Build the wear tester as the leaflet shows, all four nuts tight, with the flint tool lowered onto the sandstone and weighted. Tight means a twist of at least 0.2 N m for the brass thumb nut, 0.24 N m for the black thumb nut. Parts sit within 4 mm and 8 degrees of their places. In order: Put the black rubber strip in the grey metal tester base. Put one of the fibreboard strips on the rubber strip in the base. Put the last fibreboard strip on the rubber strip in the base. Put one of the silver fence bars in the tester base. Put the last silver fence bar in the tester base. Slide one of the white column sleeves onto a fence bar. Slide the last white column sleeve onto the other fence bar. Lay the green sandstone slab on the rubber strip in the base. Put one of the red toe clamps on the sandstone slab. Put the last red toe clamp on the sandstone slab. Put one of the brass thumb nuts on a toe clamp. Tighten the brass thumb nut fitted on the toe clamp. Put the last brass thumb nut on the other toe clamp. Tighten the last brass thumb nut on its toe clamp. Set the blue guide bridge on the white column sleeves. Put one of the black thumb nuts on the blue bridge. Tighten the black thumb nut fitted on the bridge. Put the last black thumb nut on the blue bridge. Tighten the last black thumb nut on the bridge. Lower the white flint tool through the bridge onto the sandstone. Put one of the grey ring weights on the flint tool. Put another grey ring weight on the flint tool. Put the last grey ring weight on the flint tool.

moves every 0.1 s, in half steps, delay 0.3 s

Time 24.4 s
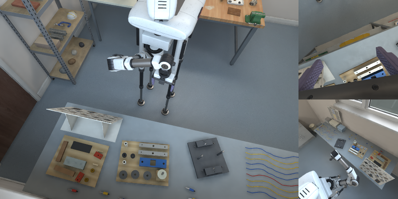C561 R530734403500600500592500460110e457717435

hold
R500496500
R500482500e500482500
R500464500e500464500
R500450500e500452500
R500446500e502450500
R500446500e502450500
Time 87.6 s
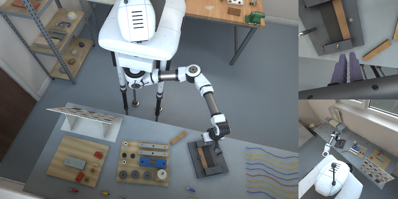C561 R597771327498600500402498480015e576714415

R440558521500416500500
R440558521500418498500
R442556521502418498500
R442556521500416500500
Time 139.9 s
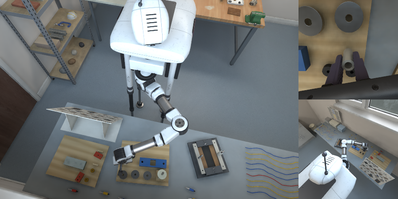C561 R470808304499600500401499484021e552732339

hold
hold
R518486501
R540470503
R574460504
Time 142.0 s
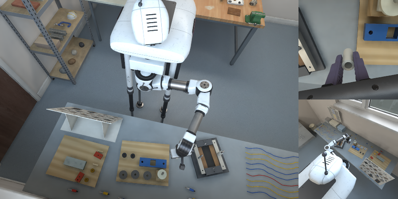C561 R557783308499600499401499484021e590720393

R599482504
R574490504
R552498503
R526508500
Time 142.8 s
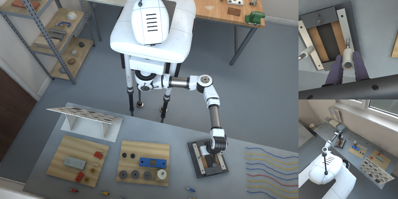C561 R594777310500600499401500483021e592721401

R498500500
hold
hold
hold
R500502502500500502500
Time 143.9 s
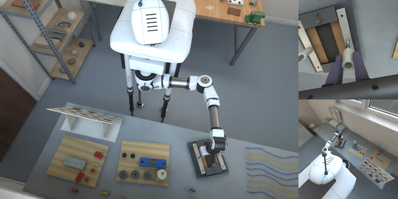C561 R594779310499600499401499483021e593722401

R500512500
R500510500
R500510500
R500512500
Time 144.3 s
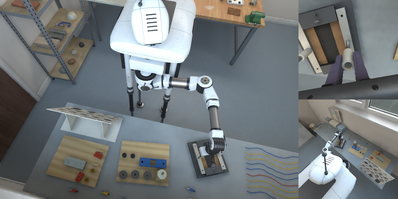C561 R594782310499600499401499483021e593723401

R500512500
R500512500
R500508500
hold
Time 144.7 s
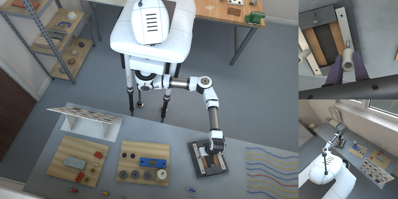C561 R594784310499600499401499483021e593724401

hold
R500518500
R500536500
R500546500
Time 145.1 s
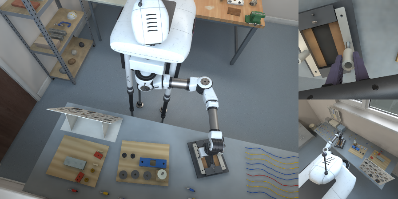C561 R594786310499600499401499483021e593725401

R500546500
R500548500
R500546500
R500534500
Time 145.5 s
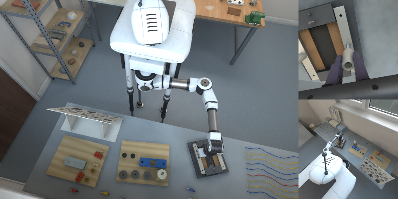C561 R594792310499600499401499483021e593728401

R500522500
R500514500
R500512500
hold
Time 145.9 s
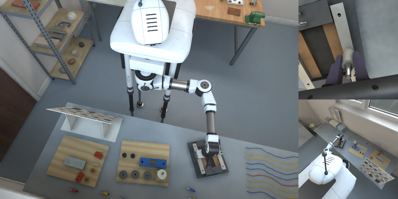C561 R594801310499600499401499483021e594733401

hold
hold
R500500500500500502515
R500500500500500502513
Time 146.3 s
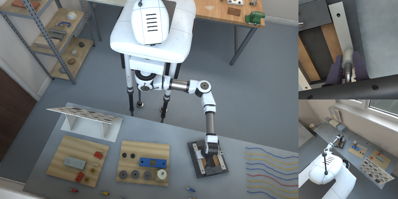C561 R594803310499600499401499483021e594734401

hold
hold
hold
hold
R500486500
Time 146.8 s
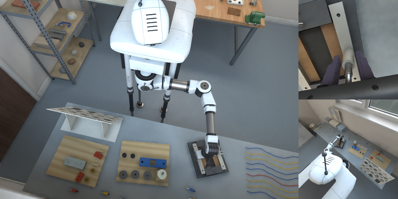C561 R594803310498600499401498483036e594734401

R500462500
R498430500
R494402499
R486396500500498500500
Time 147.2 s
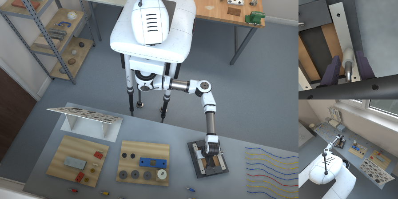C561 R594801310498600499401498483034e594733401

R472412499500494500500
R452446498500492500536
R428482496500488500500e497490493
R401508496500484500500
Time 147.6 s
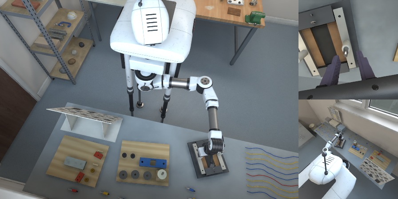C561 R592782310499600499402498482034e593724402

R381516494500482500500
R371516497502480500500
R367516496502478500500
R367516496500478500500
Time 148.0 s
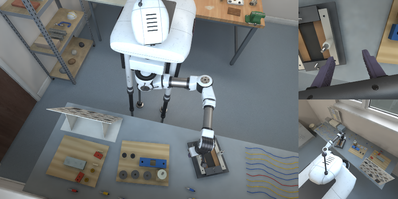C561 R576779309499600498404499473064e592720400

R367518496500480502500
R367518496500478502500
R367516496500478502500
R367516496500478500500
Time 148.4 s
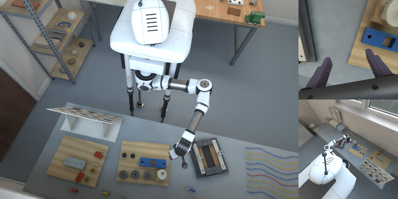C561 R548782309500600499409499458070e590718392

R367516496500478500500
R367516496500478500500e450506412
R367516496500480502500e440508411
R367516496500480502500
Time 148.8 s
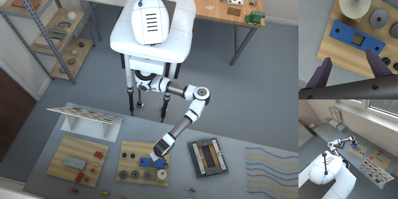C561 R520786308500600499417499445070e583716377

R367516494500478500500
R367516496500478500500
R367516496500478502500
R369516496500478502500
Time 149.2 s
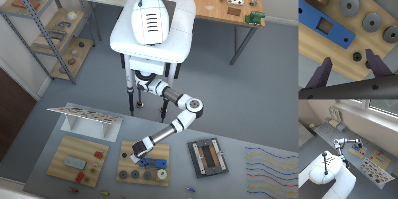C561 R493789307499600499426499433070e571717358

R367516494500480502500
R367516496500480500500
R367518496500478500500
R367516496500478502500
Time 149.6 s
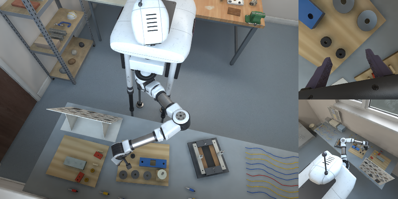C561 R465793306499600500438499422070e551717341

R367516496500480502500
R367516496498480500500
R367516494498478500500e373526485
R367516494500478502500e375534493
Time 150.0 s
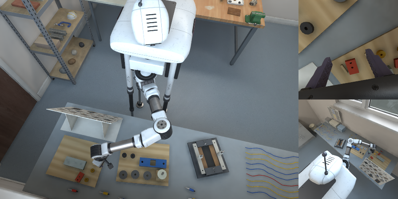C561 R437796306499600501450500413070e527720330

R369516494500480502500
R379518496498482502500
R397522497498484502500
R428526496500488502500
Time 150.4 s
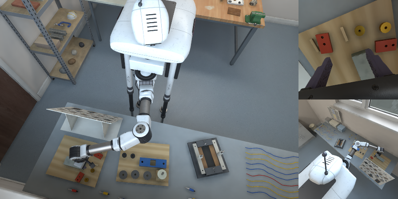C561 R410800305499600501464501407070e500726327

R462530496
R487526496498498500500
hold
R500502498
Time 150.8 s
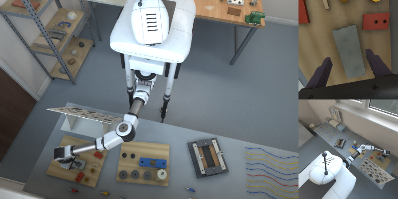C561 R391805305499600501474501403070e478731330

hold
hold
hold
R504516501502498500500
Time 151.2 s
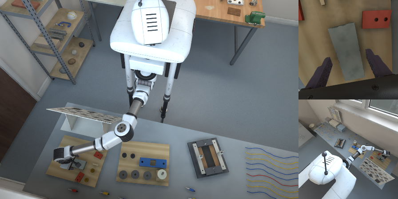C561 R390807305499600500474500403070e476733331

R506534501
R504538499
R500530500
R500516500
hold
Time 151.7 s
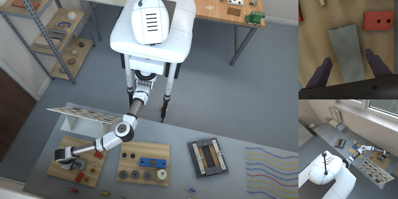C561 R391811305499600501475501403070e476735330

hold
R500500500500500500460
R500500502500500500460
R500500500500500500460
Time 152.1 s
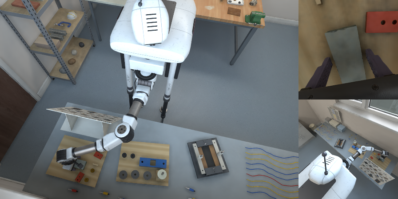C561 R391815304499600501475501403070e476737330

R500500500
hold
R500500500500500500460
R500498500500500500490
R500486500500500500490
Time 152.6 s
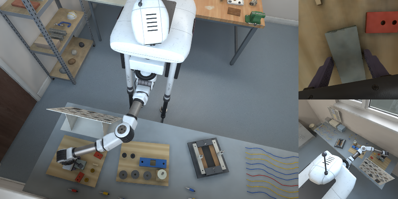C561 R391815304499600501475501403056e476737330

R500474500500500500490
R500468500
R500472500
hold
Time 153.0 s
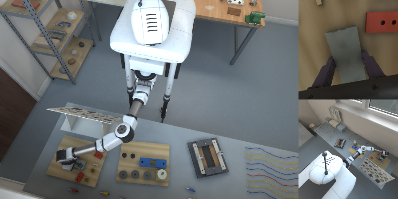C561 R391813304499600501475501403054e476737330

R498492500
hold
hold
R508472501
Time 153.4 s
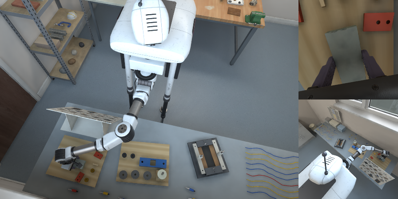C561 R391809304499600501475501403054e477734330

R522446502500504502500
R559432502500508502500
R597440502500514500500
R623456502502518500500
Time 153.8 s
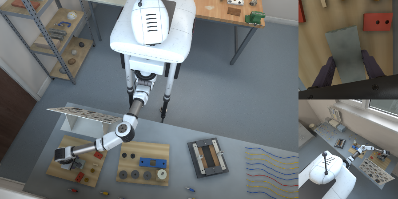C561 R392806304499600501475500403054e477733330

R635472504502520500500
R641482503500520498500
R643482504500520498500
R643482506502522498500
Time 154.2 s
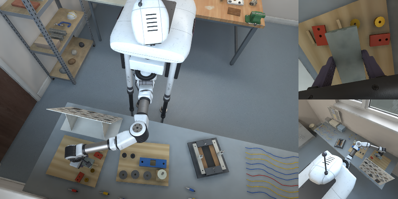C561 R412795305498600500465500406054e496724327

R643482506502522500500e632490534
R641484505500520500500
R641484503500520500500
R641482503500520500500
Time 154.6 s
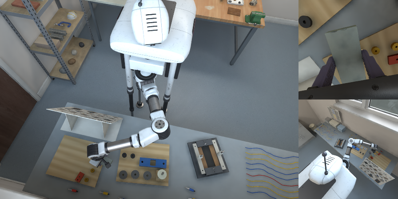C561 R441792306499600500451500413054e524719330

R643482506502520500500
R643482506502522500500
R641482503500522500500
R641482503500520498500e587506586
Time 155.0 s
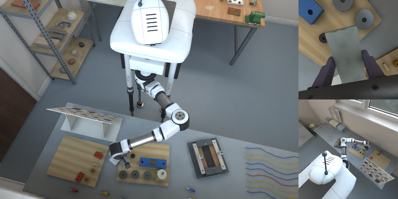C561 R470789306499600500439499421054e550717341

R639482505500520498500e578508588
R639484505502520500500
R641482505500520500500
R641482505500520500500
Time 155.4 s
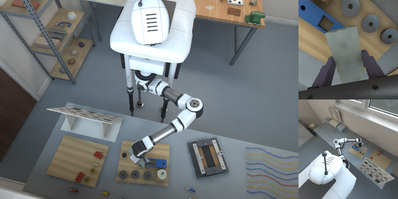C561 R499785307499600500428499431054e571716358

R641482503500520500500
R639482503500520500500
R639482503500520500500
R639482505500520498500
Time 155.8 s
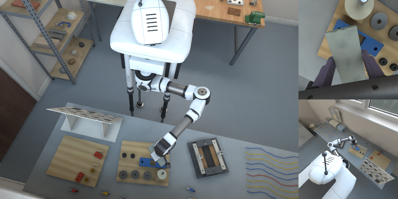C561 R528782308499600500418499443054e584717378

R639482505500522498500
R639482505500522500500
R639482505500520500500
R639482503500520500500
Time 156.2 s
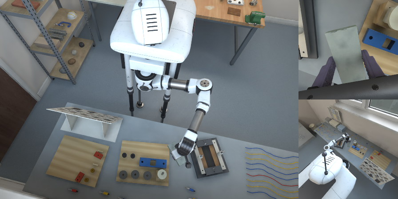C561 R557778309499600500411499455054e590718393

R639484503500520498500
R631494504500520498500
R619514504500518500500
R593558503500514500500
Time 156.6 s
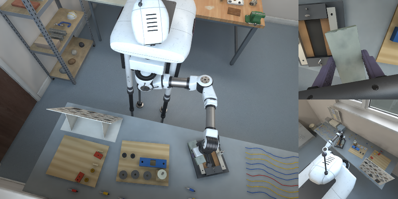C561 R587775309498600500405498469054e592720400

R565596501498510498500
R533610499e507564495
R514600498500502500500
R502576498
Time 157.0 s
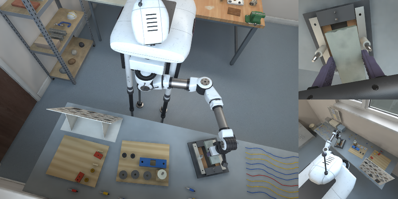C561 R609782310498600500402498480054e593724400

R498548498
R498522500
hold
hold
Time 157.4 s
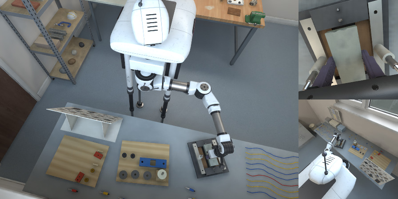C561 R613801310498600499402498482054e593736399

hold
hold
hold
R498496500
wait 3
R498500500500500498500
R498502498
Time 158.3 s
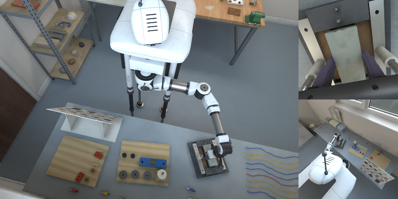C561 R612803310499600499402498482054e593737399

R498504498498502498500
R501502496496500497500
R500502498494500499500
R500504500492500499500
R500504502
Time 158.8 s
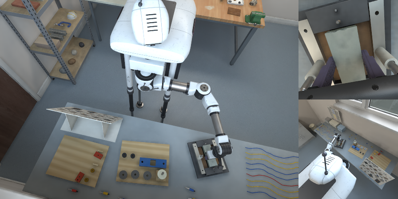C561 R612804310500600499402500482054e593737399

R499502506
R499502506502500500500
R499504504504500501500
R500504500506500501500
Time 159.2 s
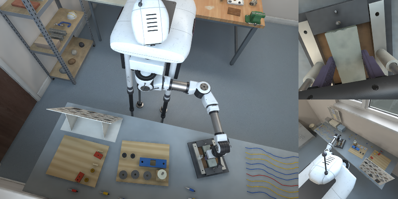C561 R612805310501600495402500482054e594738402

R500504500508500501500
R498506500507500505500
R498506498503500509500
R498506498498500512500
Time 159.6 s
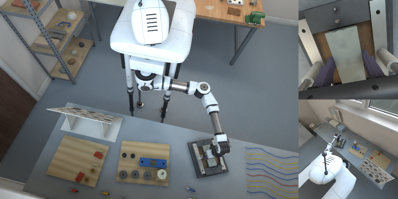C561 R612806310501600497402500482054e594738401

R500504500498500510500
R502504502499500506500
R504500501
R504500501500500498500
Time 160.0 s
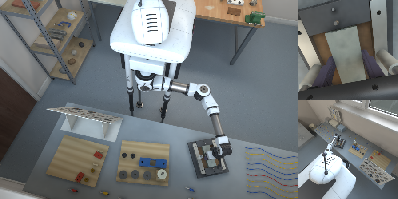C561 R612808310495600499402495482054e593740398

R502500500501500494500
R500502500502500490500
R498502500502500488500
R498504500
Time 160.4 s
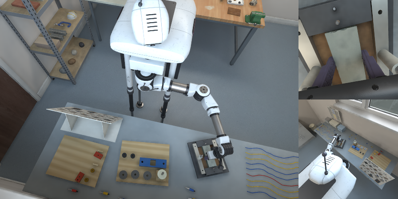C561 R612809310493600498402493482054e593741398

R498508500503500496500
R498512500
R500498500500500500500
hold
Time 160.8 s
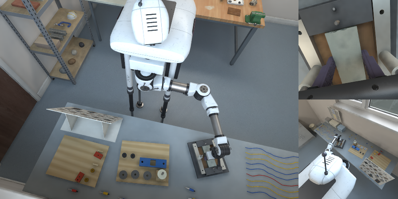C561 R612809310500600499402499482054e593740398

hold
hold
hold
hold
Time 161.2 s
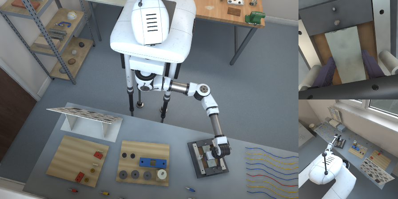C561 R612809310499600499402499482054e593740399

R498486500
R498474500502500498500
R500468500
R500472500500500500500
hold
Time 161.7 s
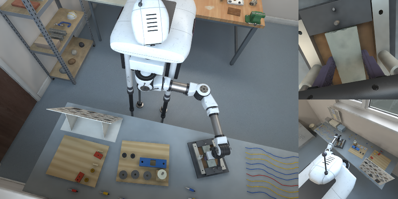C561 R612807310500600500402499482054e593739398

R500492502
hold
hold
R500498500
